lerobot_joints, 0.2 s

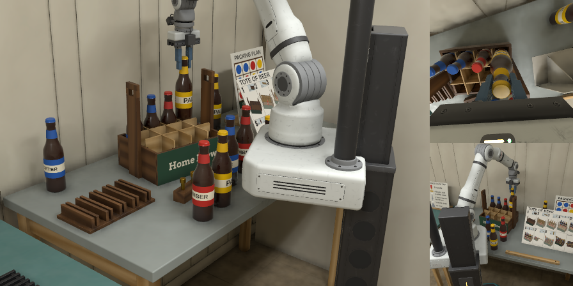R joints 40 31 91 0 57 -7, 499 -369 325, 0 0 -100, -55 -83 0, 31. Torso joints 602. Base. Camera -62 1393 733, 23 -91 -35, -97 -25 2
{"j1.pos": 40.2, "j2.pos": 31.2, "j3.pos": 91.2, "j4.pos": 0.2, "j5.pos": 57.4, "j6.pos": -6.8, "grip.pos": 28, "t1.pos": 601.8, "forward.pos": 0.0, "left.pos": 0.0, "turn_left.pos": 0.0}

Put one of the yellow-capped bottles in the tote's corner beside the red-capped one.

{"j1.pos": 40.2, "j2.pos": 32.9, "j3.pos": 92.6, "j4.pos": 0.2, "j5.pos": 54.3, "j6.pos": -6.8, "grip.pos": 0, "t1.pos": 601.9, "forward.pos": -0.2, "left.pos": 0.0, "turn_left.pos": 0.0}
